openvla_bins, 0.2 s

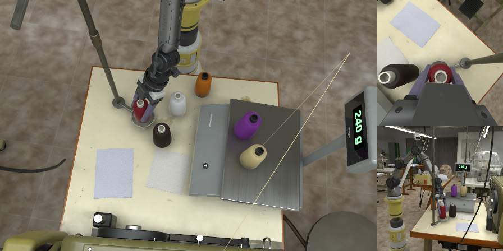R -154 -44 1008, -40 53 75, -57 -78 26, 48. Camera 1013, 5 -35 -94

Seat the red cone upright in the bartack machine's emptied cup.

128 128 128 128 128 128 225
